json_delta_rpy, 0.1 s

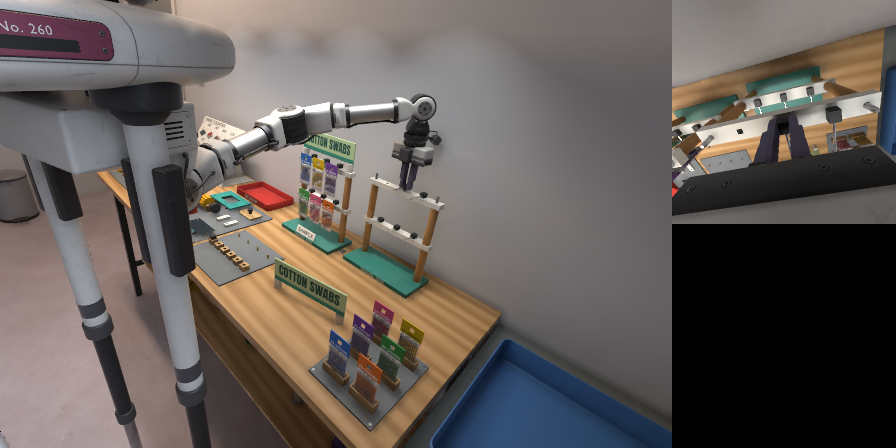R 773 -355 1088, 0 0 -100, -32 -95 0, 15. Base. Camera -168 -572 1404, 81 37 -45, 46 -88 10

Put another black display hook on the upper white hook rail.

{"arm": {"position": {"x": 0.0, "y": 0.0, "z": -1.2}, "grip": 0.00}}
